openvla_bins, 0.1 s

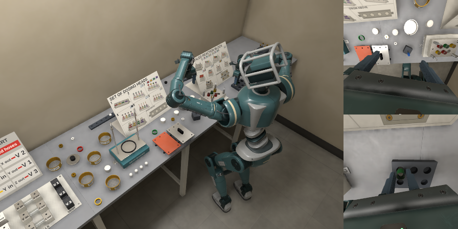R 528 -268 1998, 0 71 71, 60 -57 57, 29. L 90 -194 1587, 1 70 71, 89 -33 32, 110. Base. Camera 2094, 0 -71 -71

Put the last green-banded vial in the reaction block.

128 128 128 128 128 128 35 128 128 128 128 128 128 255 128 128 128
